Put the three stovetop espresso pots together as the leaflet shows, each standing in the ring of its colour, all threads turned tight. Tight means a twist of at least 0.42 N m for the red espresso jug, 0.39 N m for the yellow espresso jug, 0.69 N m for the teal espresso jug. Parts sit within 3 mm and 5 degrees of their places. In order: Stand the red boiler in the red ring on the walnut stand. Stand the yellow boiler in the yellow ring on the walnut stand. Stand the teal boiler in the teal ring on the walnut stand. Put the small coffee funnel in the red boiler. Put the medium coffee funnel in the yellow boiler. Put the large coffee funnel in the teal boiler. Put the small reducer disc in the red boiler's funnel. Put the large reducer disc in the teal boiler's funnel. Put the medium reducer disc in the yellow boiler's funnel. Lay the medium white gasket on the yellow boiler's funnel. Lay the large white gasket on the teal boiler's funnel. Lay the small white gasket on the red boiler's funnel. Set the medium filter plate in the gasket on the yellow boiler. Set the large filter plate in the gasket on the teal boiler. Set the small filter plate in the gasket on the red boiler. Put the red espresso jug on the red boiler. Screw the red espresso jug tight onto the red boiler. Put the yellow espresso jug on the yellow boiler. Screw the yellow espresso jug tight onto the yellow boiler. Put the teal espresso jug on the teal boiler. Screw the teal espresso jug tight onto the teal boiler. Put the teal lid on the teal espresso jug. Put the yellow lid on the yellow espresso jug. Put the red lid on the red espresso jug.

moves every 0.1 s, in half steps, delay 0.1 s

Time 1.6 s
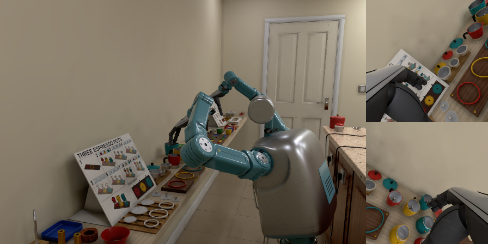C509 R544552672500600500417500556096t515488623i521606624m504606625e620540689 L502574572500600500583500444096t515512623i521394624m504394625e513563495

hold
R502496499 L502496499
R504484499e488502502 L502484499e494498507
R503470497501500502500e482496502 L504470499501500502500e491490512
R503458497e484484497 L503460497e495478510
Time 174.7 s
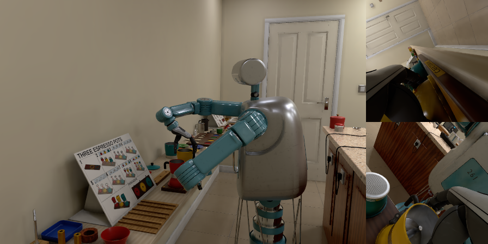C509 R504596628500600500600500490080t508500624i525595625m507595625e533542670 L505625627424534555441500419076t515497624i524404627m505408625e507590514

R501480502501606502500t503492500i499507500m500507500e539484584 Lt500459494i499516502m501522497
R501492502498612501500t505491500i499505500e548490591
R500496500497614499500t506493500i499504500e559490591
R500500500497616499500i499501500m499501500
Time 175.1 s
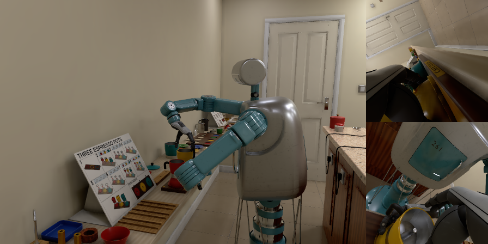C509 R503592629499600501569502427094t510493624i525602625m507602625e540539686 L505625627424534556441500419076t516497624i523404627m505408625e507590514

R501500502498614501500e568474575
R503500501498610501500t501500500
R502500499496602501500t501500500e554448538
R501500497496584501500e542436516
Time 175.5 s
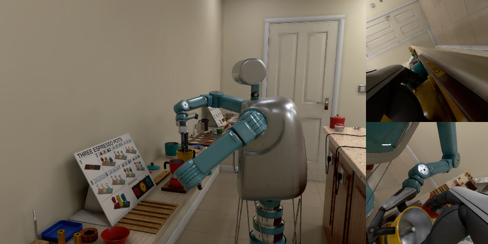C509 R504592629500600502491502400096t514491624i524603625m506603625e554534701 L505625627424534556441500419076t516497624i524404627m505408625e507590513

R502500499496572501500e529418492
R502500499498566501500
R502500499497560499500
R502500499499556498500e503460478
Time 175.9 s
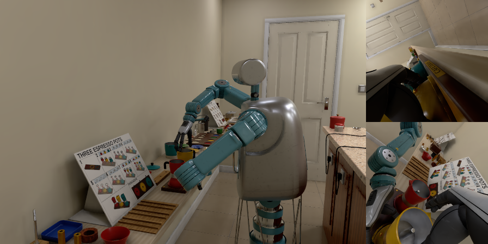C509 R504592629499600501434500425096t515491624i524603625m506603625e561513698 L505625627424534556441500419076t515497624i524404627m505408625e507590514

R501502502500554500500e496506501
R498500501500556500500e488536513
R498500501500576500500e473550508
R498500501500598500500
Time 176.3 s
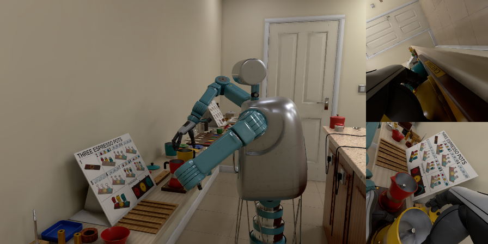C509 R504592629500600500412501452096t515491624i524603625m506603625e560515698 L505625627424534556441500419076t515497624i523404627m505408625e507590514

R497498499499612503500
R497498499501614502500
R498500501500614500500
R500502500502612499500e445494403 Lt499458494
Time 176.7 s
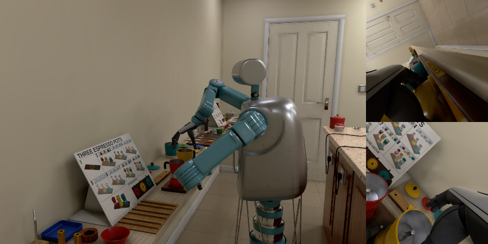C509 R504591629500600499404500528096t515491624i524603625m506603625e548518688 L505625627424534556441500419076t515497624i523404627m505408625e507590514

R502510499502594499500
R502518499502568499500t500503500m500498500
R501528502502538499500t500509500i500494500m500492500
R500532500t500513500i500489500m500488500
